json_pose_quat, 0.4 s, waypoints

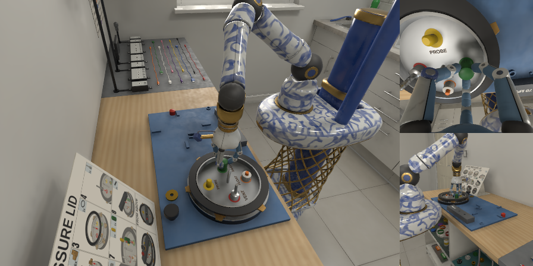R 456 220 78, 0 0 -100, -61 -79 0, 25, tips 0 -20 146, 17 10 146, -19 10 146. Base. Camera 675 701 639, -20 -74 -64, -97 25 3
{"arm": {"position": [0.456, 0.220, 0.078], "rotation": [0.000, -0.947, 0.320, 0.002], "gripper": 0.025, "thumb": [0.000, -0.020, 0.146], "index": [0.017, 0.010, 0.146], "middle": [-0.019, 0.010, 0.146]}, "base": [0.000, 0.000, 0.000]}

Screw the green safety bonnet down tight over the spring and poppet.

{"arm": {"rotation": [0.001, -0.721, 0.693, 0.002], "gripper": 0.010, "thumb": [0.000, -0.009, 0.141], "index": [0.004, 0.002, 0.140], "middle": [-0.006, 0.002, 0.139]}}
